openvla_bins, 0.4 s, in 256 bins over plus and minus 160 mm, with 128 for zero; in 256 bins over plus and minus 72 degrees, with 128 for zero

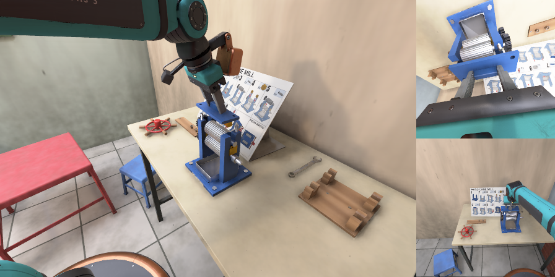R 22 -95 535, 33 66 67, -51 -47 72, 50. Camera 448, -1 -84 -54

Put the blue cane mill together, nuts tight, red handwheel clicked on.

130 133 124 128 125 126 92
